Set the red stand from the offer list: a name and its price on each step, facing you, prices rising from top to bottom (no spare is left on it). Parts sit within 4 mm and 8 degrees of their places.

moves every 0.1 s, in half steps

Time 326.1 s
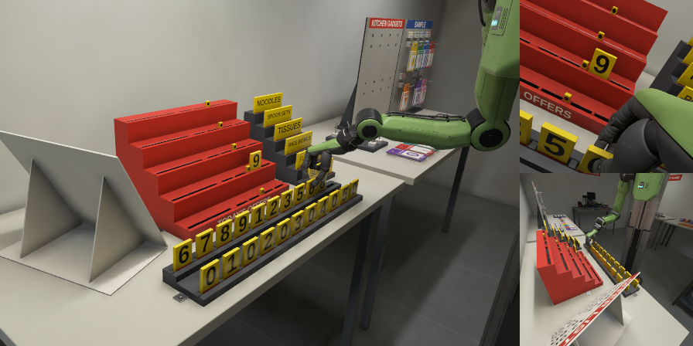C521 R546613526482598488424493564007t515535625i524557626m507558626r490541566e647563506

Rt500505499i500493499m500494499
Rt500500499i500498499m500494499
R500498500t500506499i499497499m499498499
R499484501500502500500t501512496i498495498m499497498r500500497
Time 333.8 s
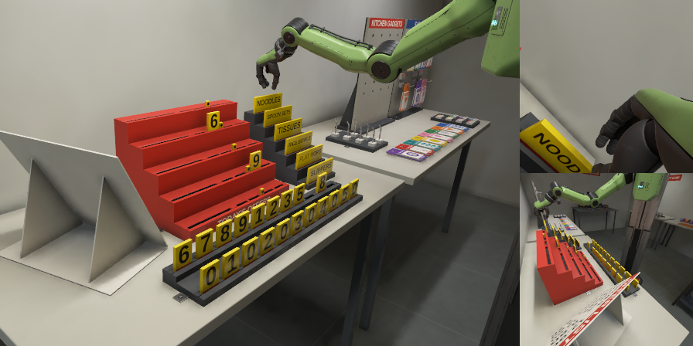C521 R516562609516593532423492563019t515530624i524564626m507564625r490540566e591530543

R499538499
R499542499497498500500t500504500i500494499m500496500
R499538499t500505500i500493499m500495500
R499528499t500505500
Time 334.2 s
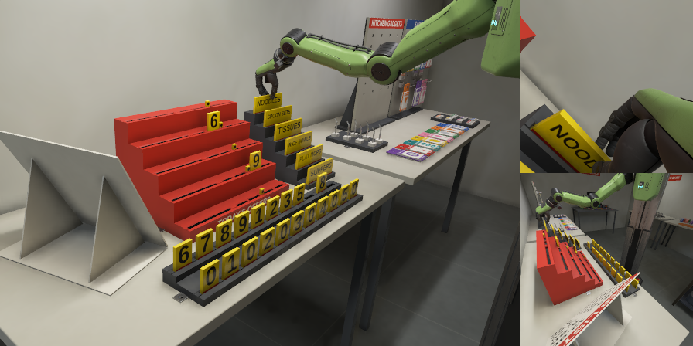C521 R516570609516594531422493562011t515533624i524558625m507560625r490540566e590531542

R501516499500498500500t500505500i500495500m500495500
Rt500505500i500496500m500495500
Rt500505500i500496500m500495500
R499496499t500500499i500501500
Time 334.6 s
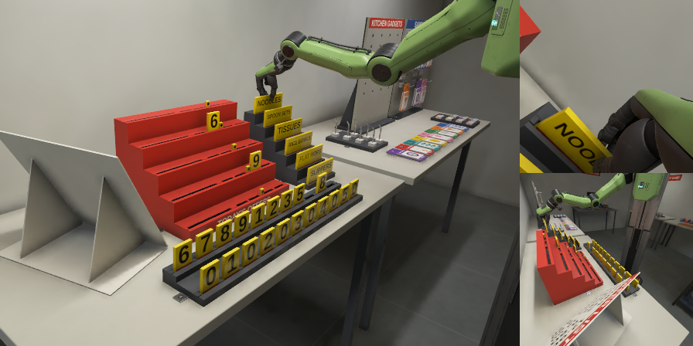C521 R516572609516594531422493562005t515536625i524556626m507556626r490540566e590532542

R499484499500502500500t500507498i499497499m499498499r500500499
R501470501500504500500t501512496i498494498m499496498r500500497
R517462505500510500500t501517494i498492497m499494496
R537462511499516499500r500500497
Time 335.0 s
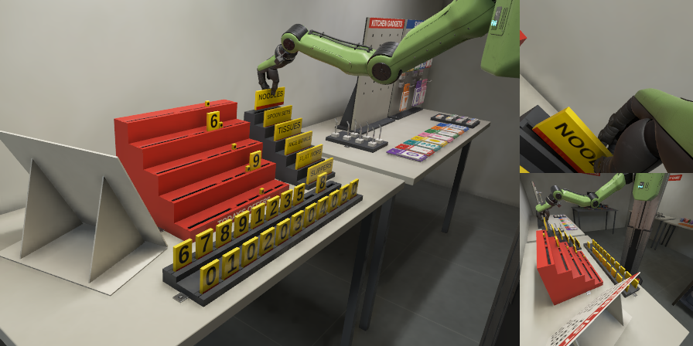C521 R517567609517594530424493565004t515537624i524555626m506556626r490540564e591531543

R560464519499522496500i498492497m500493496r500500497
R575466523498528493500t502515495
R585466524498532493500r500500497
R588466524501532493500
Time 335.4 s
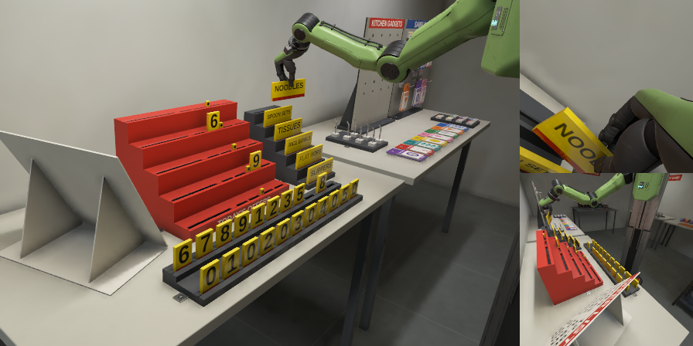C521 R534558614527593524440496580003t515537624i523555626m507556625r490540560e598530548

R584468523501530493500r500501497
R577472519501528493500
R561478515501522493500
R544484509501516496500r500501498
